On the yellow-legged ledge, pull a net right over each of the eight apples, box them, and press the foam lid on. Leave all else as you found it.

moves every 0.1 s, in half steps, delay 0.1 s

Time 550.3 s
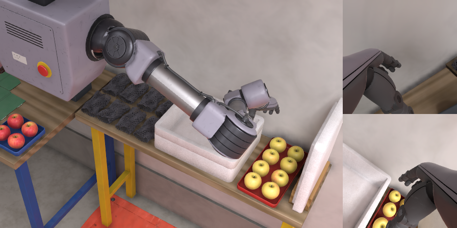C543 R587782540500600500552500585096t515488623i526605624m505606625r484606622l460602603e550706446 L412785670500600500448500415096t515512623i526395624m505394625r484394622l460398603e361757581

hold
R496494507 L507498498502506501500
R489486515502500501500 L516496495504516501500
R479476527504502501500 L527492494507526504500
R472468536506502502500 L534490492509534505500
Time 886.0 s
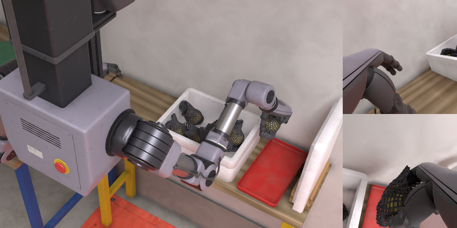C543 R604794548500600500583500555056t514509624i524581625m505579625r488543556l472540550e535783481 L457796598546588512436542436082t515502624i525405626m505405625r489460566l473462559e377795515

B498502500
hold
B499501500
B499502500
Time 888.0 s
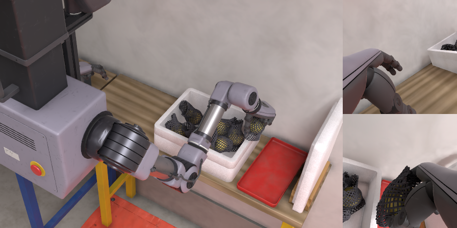C543 R590794545500600500583500555056t514509624i524581625m505579625r488543556l472540550e522783479 L444796595546588512436542436082t515502624i525405626m505405625r489460566l473462559e363795513

hold
B499501500
hold
B498502500
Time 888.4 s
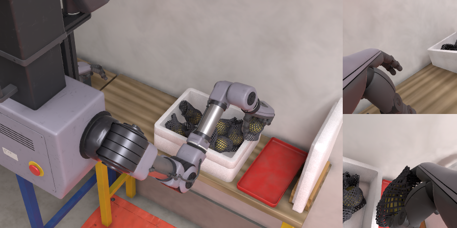C543 R589794545500600500583500555056t514509624i524581625m505579625r488543556l472540550e521783478 L443796595546588512436542436082t515502624i525405626m505405625r489460566l473462559e362795512

B497504500
B495505500
B494506500
B494507500
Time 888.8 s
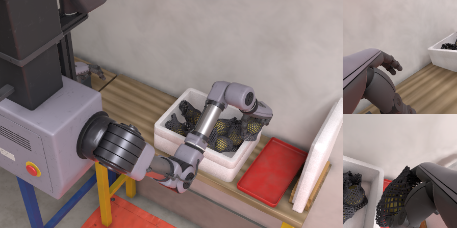C543 R587794545500600500583500555056t514509624i524581625m505579625r488543556l472540550e518783478 L440796595546588512436542436082t515502624i525405626m505405625r489460566l473462559e360795512

B494507500
B493508500
B493508500
B493508500
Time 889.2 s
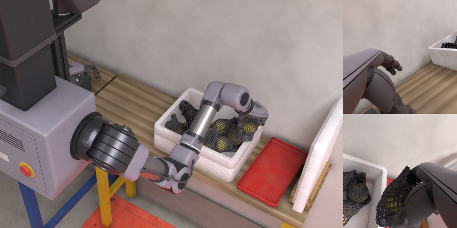C543 R583794544500600500583500555056t514509624i524581625m505579625r488543556l472540550e514783477 L436796594546588512436542436082t515502624i525405626m505405625r489460566l473462559e355795511

B493508500
B493508500
B494507500
B494507500
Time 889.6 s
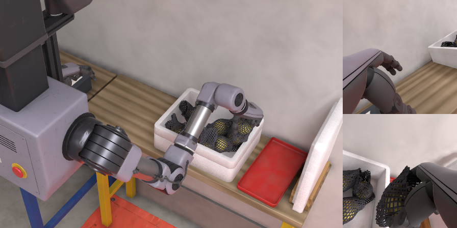C543 R578794543500600500583500555056t514509624i524581625m505579625r488543556l472540550e510783477 L432796593546588512436542436082t515502624i525405626m505405625r489460566l473462559e351795511

B495506500
B496505500
B497503500
B498502500
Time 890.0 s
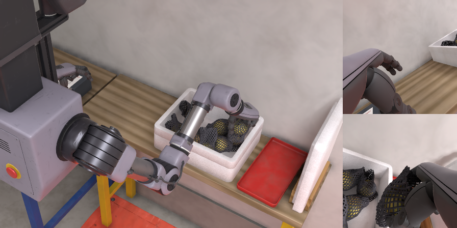C543 R576794543500600500583500555056t514509624i524581625m505579625r488543556l472540550e507783476 L429796593546588512436542436082t515502624i525405626m505405625r489460566l473462559e349795510

hold
B499501500
B498502500
B497504500
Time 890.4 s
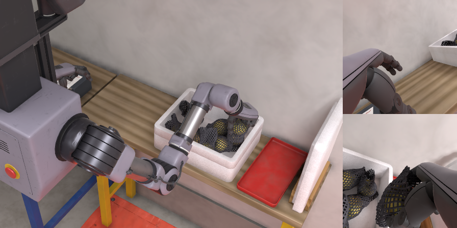C543 R575794543500600500583500555056t514509624i524581625m505579625r488543556l472540550e506783476 L429796593546588512436542436082t515502624i525405626m505405625r489460566l473462559e348795510

B495506500
B494507500
B493507500
B493507499
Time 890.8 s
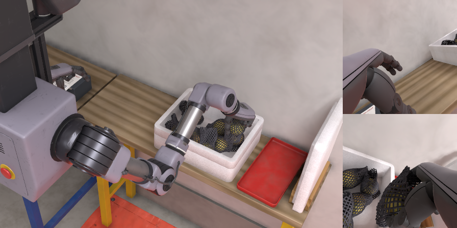C543 R571794542500600500583500555056t514509624i524581625m505579625r488543556l472540550e503783475 L425796592546588512436542436082t515502624i525405626m505405625r489460566l473462559e345795509

B494507499
B494507500
B495506500
B496505500
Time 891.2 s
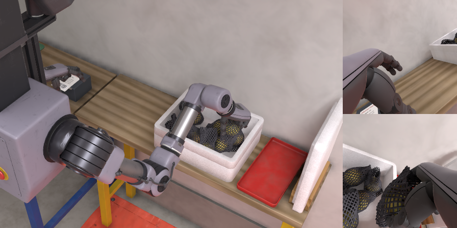C543 R568794541500600500583500555056t514509624i524581625m505579625r488543556l472540550e499783475 L422796591546588512436542436082t515502624i525405626m505405625r489460566l473462559e341795509

hold
hold
hold
hold
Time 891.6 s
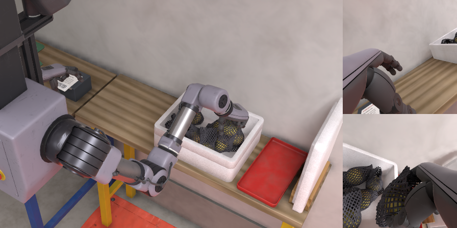C543 R567794541500600500583500555056t514509624i524581625m505579625r488543556l472540550e499783475 L421796591546588512436542436082t515502624i525405626m505405625r489460566l473462559e340795509

hold
R498506501495506494500
R496514501491512487500
R491524503485518481500
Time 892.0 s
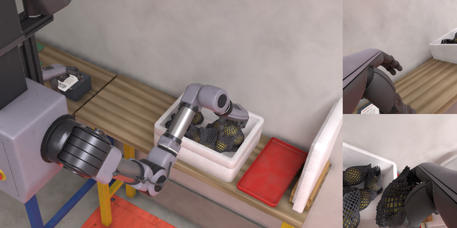C543 R567795541504600497585498552056t514509624i524581625m505579625r488543556l472540550e496784476 L421796591546588512436542436082t515502624i525405626m505405625r489460566l473462559e340795509

R489528503482522478500
R488530505480524475500
R489532503480522475500
R491542501482518478500
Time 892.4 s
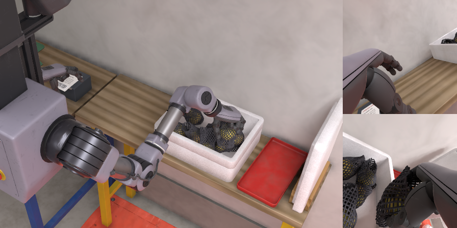C543 R565801541518597482592490538056t514509624i524581625m505579625r488543556l472540550e486785482 L421796591546588512436542436082t515502624i525405626m505405625r489460566l473462559e340795509

R494552498486514483500
R499568496493508489500
R502576494
R502574492
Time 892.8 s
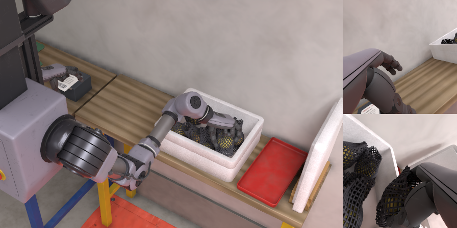C543 R565814540525593475593484533056t514509624i524581625m505579625r488543556l472540550e482786481 L421796591546588512436542436082t515502624i525405626m505405625r489460566l473462559e340795509

R502564492
R501550496
R499540496
R501534498
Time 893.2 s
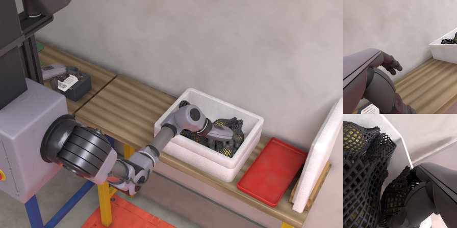C543 R565825539525594475593484533056t514509624i524581625m505579625r488543556l472540550e482788478 L421796591546588512436542436082t515502624i525405626m505405625r489460566l473462559e340795509

R500530500
R500524500
R500516500
R500510500
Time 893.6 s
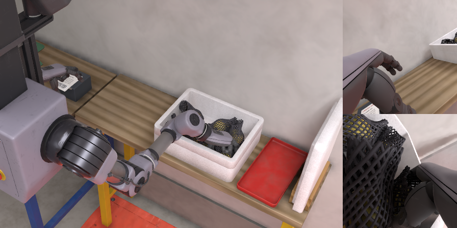C543 R565830539525594475593484533056t514510624i524581625m505579625r488543556l472540550e482788478 L421796591546588512436542436082t515502624i525405626m505405625r489460566l473462559e340795509

hold
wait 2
Rt501515499i499493500m500495499r500500501l500500501
Rt501506500i500499500m500501500r500498504l500499504
Rt501497500i501506500m500509500r500499505l501497506
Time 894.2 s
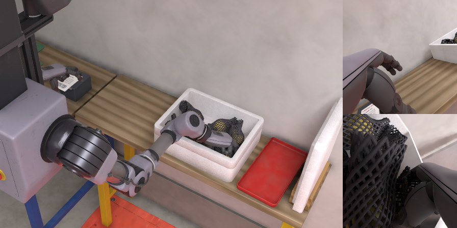C543 R565831539525594475593484533056t514510624i524582626m505579625r488543556l472540551e482788478 L421796591546588512436542436082t515502624i525405626m505405625r489460566l473462559e340795509

Rt501494500i501508500m500511500r500497507l500498506
Rt501493500i501507500m500510500r500498507l500499505
Rt500493500
Ri500501500r500500502
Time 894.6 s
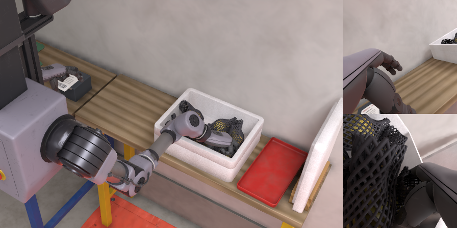C543 R565831539525594475593484533070t516505625i525591626m505589626r489540566l473538559e482788478 L421796591546588512436542436082t515502624i525405626m505405625r489460566l473462559e340795509

Rt499495499i500499500m500504499
R501498498m500505499
hold
R500494500t498496499
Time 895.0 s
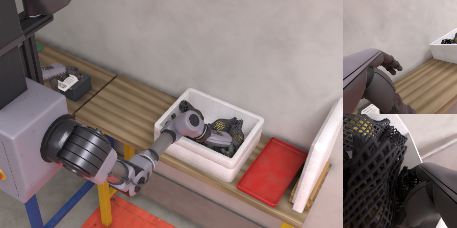C543 R565831539525594475593484533072t516504624i524590626m505590625r489540566l473538559e482788478 L421796591546588512436542436082t515502624i525405626m505405625r489460566l473462559e340795509

R499490502t498496499m500504500
R496478505
R491466508
R486450512t498497500m500499500
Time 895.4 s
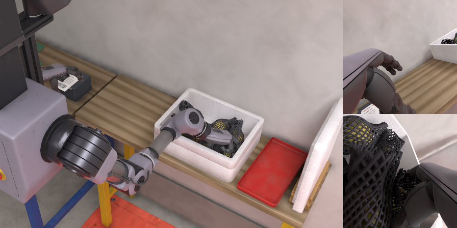C543 R565828540525594475593484533075t515502624i524590626m505594625r489540566l473538559e482788478 L421796591546588512436542436082t515502624i525405626m505405625r489460566l473462559e340795509

R483440516m500497500
R482434518501496502500t498499500
R487438515504490507500t500502500
R488440511509482513500t501503500
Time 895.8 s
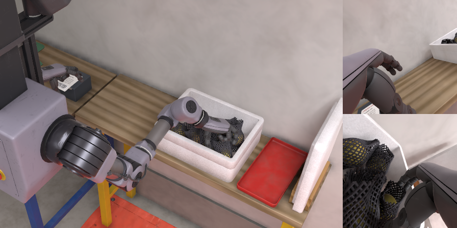C543 R561816543524594476593485535076t514500624i524590626m505591625r489540566l473538559e480787481 L421796591546588512436542436082t515502624i525405626m505405625r489460566l473462559e340795509

R492442506511474518500
R493444504513468521500
R494446505513468521500
R496450505513470519500
